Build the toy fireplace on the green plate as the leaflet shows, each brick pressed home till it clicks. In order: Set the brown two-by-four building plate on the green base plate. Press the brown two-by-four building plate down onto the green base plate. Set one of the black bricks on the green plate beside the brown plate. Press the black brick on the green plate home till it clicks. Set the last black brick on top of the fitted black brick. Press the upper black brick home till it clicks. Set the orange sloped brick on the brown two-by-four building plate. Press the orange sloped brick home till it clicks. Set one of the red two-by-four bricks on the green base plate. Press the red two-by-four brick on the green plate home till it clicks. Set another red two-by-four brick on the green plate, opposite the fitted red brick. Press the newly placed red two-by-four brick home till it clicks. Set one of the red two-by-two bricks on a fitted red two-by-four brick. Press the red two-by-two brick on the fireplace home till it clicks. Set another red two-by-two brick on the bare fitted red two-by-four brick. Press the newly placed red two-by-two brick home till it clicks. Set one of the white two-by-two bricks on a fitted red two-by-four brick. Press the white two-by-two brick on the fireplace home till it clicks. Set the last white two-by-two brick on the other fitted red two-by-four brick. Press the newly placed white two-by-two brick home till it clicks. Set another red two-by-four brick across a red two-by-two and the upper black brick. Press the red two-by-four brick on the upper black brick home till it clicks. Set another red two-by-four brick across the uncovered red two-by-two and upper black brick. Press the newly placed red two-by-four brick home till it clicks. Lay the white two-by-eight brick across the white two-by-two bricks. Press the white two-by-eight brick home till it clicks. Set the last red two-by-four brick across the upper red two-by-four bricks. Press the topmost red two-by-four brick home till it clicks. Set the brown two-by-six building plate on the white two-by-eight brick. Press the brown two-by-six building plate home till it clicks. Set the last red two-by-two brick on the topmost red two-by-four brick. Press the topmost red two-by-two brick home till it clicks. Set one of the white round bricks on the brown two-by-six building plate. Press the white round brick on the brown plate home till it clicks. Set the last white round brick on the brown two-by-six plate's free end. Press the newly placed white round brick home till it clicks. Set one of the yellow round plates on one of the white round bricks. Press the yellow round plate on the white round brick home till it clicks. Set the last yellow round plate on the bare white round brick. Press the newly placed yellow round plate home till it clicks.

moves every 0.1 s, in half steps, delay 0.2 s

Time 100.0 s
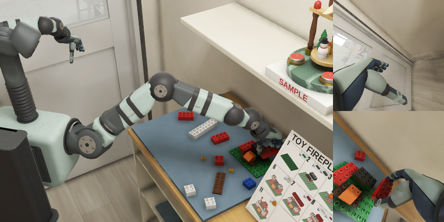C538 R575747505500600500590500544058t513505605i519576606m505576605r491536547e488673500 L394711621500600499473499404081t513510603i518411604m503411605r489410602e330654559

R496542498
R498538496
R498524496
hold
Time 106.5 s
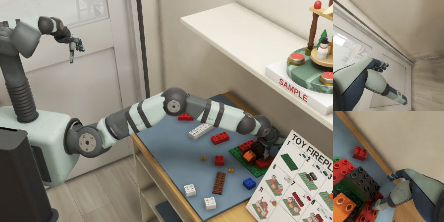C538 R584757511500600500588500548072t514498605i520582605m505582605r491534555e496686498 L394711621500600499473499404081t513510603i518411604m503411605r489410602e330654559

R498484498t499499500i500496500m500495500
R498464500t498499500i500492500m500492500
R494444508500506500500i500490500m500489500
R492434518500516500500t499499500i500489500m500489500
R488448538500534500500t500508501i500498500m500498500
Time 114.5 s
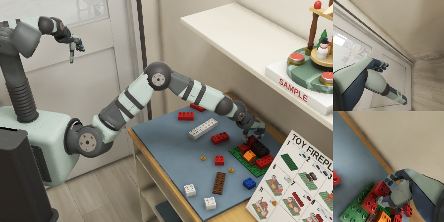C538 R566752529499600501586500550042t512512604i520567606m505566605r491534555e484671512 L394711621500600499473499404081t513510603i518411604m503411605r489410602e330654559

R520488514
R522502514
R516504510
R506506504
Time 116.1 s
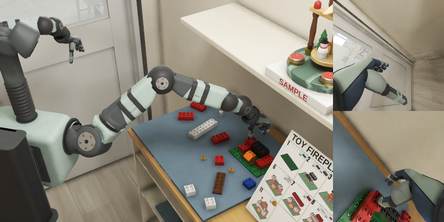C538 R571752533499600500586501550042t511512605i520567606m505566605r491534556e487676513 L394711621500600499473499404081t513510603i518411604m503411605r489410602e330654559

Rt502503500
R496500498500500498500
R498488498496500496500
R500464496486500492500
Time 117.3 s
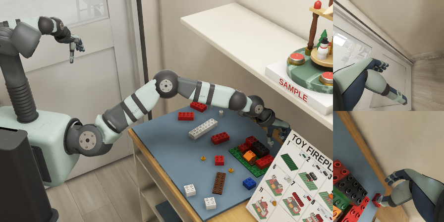C538 R588747510512596473590501543042t513512605i520567606m505566605r491534556e490680513 L395711621500600499473499404081t513510603i518411604m503411605r489410602e330654559

R516512472
R504506488
hold
hold
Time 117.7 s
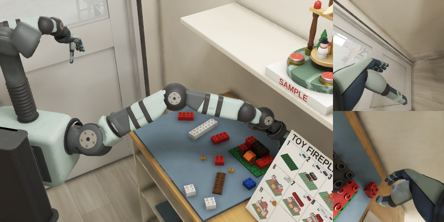C538 R595752500514593467592500540042t513512605i520567606m505566605r491534556e496689508 L394711621500600499473499404081t513510603i518411604m503411605r489410602e330654559

hold
R492522500
R488546500
R492544498
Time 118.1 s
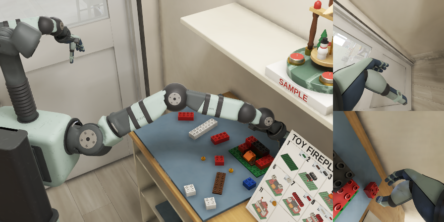C538 R595752500515593467592500540042t513512605i520567606m505566605r491534556e496689508 L394711621500600499473499404081t513510603i518411604m503411605r489410602e330654559

R496530498
R496514498
hold
hold
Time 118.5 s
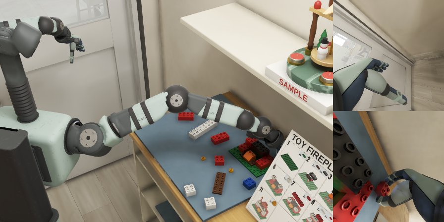C538 R594761500514593467592500540042t513512605i520567606m505566605r491534556e497692510 L394711621500600499473499404081t513510603i518411604m503411605r489410602e330654559

hold
Rt500502500i500498500m500499501
Rt500505500i500495500m500496501
Rt500509500i500491500m500492501
Rt500511500i500489500m500490500
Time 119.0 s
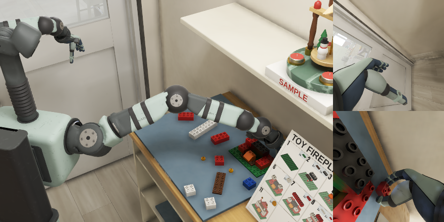C538 R593761501514593467592500540040t513513605i520566606m505566605r491534556e497692510 L394711621500600499473499404081t513510603i518411604m503411605r489410602e330654559

Rt500510500m500491500
Rt500505498i499498499m500498498
Rt501512496i499495498m500496497r500500498
Rt502519493i499492497m500493496
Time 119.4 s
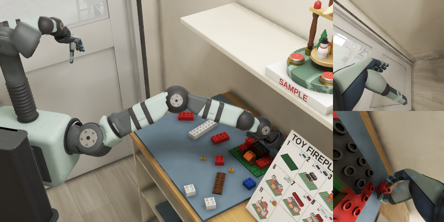C538 R593761501514593467592500540028t512518606i520559606m505559607r491534556e497692510 L394711621500600499473499404081t513510603i518411604m503411605r489410602e330654559

R496494498t502519495r500500497
R492480500i499490498m500491497
R484464504500498498500r500500498
R472452510500494498500r500500498
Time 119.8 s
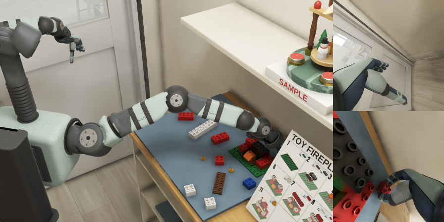C538 R593761500514593467592500540027t513520604i520559605m506560605r491534553e497692510 L394711621500600499473499404081t513510603i518411604m503411605r489410602e330654559

R462446514500492500500
R454458516500492500500t502518495r500500498
R452478518500492500500
R456498518500492500500r500501498
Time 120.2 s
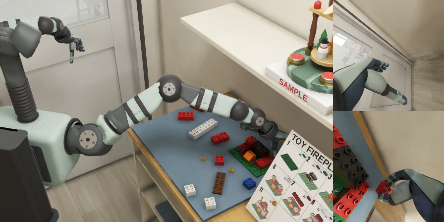C538 R587751503517593468590499544026t513520604i520559605m506559605r491534551e492683513 L394711621500600499473499404081t513510603i518411604m503411605r489410602e330654559

R460510516500494500500e480490530
R470514510500496500500
R480514506500496500500r500501498
hold
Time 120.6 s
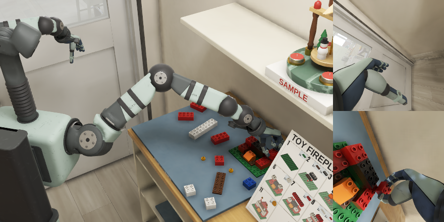C538 R579752508518593469587499549026t513520604i520559605m506559605r491535549e486677519 L394711621500600499473499404081t513510603i518411604m503411605r489410602e330654559

hold
R498498498
hold
hold
R496500500500500502500
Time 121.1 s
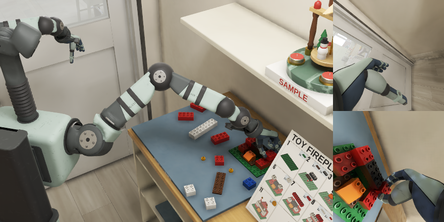C538 R577753508519593469586499550026t513520604i520559605m506559605r491535547e485677520 L394711621500600499473499404081t513510603i518411604m503411605r489410602e330654559

R494504500500502502500
R496504502
R500502502
R500502502
R500502500
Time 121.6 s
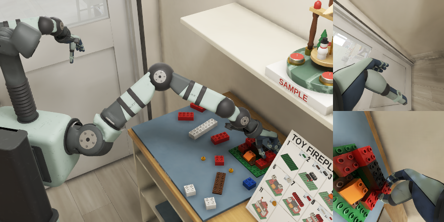C538 R577754508518593469587500550026t513520604i520559605m506559605r491535547e485677520 L394711621500600499473499404081t513510603i518411604m503411605r489410602e330654559

R500506500
R498508500
R498508498
hold
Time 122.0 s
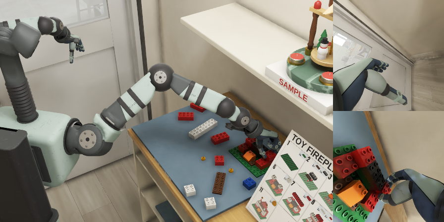C538 R577754509518593469587500550026t513520604i520559605m506559605r491535547e486678521 L394711621500600499473499404081t513510603i518411604m503411605r489410602e330654559

hold
R498504498
R496500498502502502500
hold
R494502498t504519495m499492498r500501500
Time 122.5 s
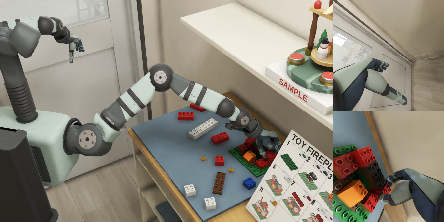C538 R577754509518593469587500549026t512520604i520559605m506559605r491535547e486678521 L394711621500600499473499404081t513510603i518411604m503411605r489410602e330654559

R494504498
R496508498
hold
hold
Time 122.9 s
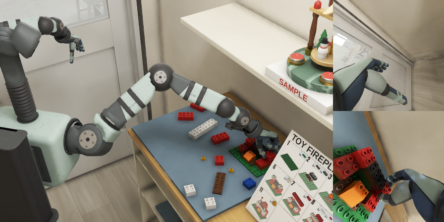C538 R577755509517594469587500549026t512520604i520559605m505559605r491536547e486678520 L394711621500600499473499404081t513510603i518411604m503411605r489410602e330654559

R496506496
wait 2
R498502498
R500500498
R500500496
R502502496
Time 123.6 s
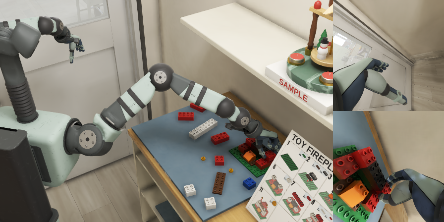C538 R577755509517594469587500549026t513520604i520559605m505559605r491536547e486678520 L394711621500600499473499404081t513510603i518411604m503411605r489410602e330654559

R502506496
R500508496
hold
R500508496
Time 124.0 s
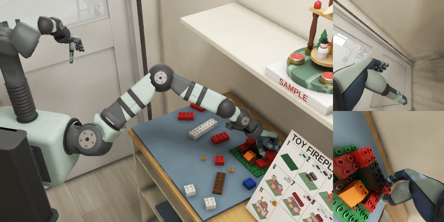C538 R577755509517594469587500549026t513520604i520558605m505559605r491536547e486678520 L394711621500600499473499404081t513510603i518411604m503411605r489410602e330654559

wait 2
R500504496
R498500498
R500500496
R502502494
R500504494
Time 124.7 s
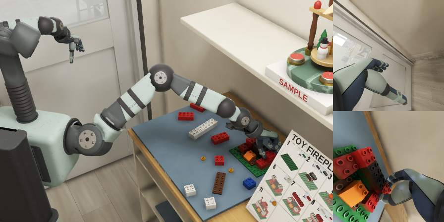C538 R577755509517594469587500549026t513520604i520558605m505559605r491536547e486678520 L394711621500600499473499404081t513510603i518411604m503411605r489410602e330654559

R500508494
hold
R500508494
hold
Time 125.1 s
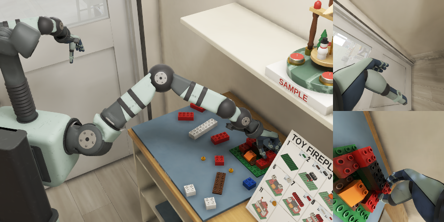C538 R578755509517594469587500549026t513520604i520558605m505559605r491536547e486678520 L394711621500600499473499404081t513510603i518411604m503411605r489410602e330654559

hold
R500504496498502500500
R500500498500504500500
R500500496
R502502492
R502506492
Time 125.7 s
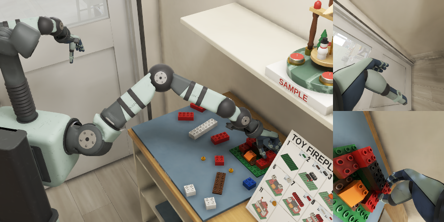C538 R578755509517594469588500548026t513520604i520558605m505559605r491536547e486678520 L394711621500600499473499404081t513510603i518411604m503411605r489410602e330654559

R500508494
hold
hold
R500508494t502514497i499493498m500495499
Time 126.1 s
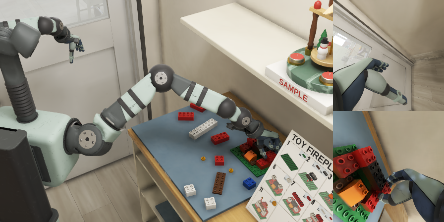C538 R578755509517594469588500548026t513520604i520558605m505559605r491536547e487679520 L394711621500600499473499404081t513510603i518411604m503411605r489410602e330654559

Rt501505499i500497499m500498499
Rt500499500i500501500m500501500
hold
Ri500501500m500501500
Rt500499500i500501500m500501500
Rt500498500i500503500m500503500
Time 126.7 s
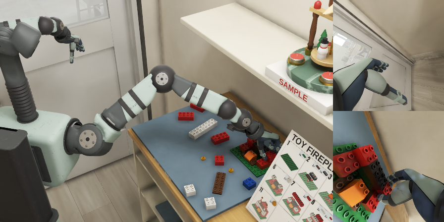C538 R578756508517594469588500548030t513518605i520560605m505560605r491536547e487679520 L394711621500600499473499404081t513510603i518411604m503411605r489410602e330654559

Rt500493500i500507500m500506500r500499502
Rt500493500i500506500r500499504
Rr500499504
Rt499499500r500499505
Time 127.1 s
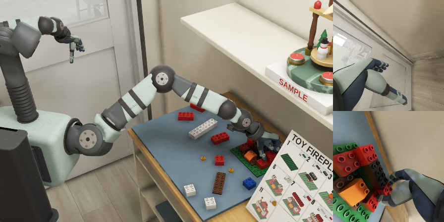C538 R578756508517594469588500547035t513515605i520563605m505563605r491536547e487679520 L394711621500600499473499404081t513510603i518411604m503411605r489410602e330654559

Rr500499504
R496494498r500499504
R498486498508500504500t500501500
R500474496516500510500
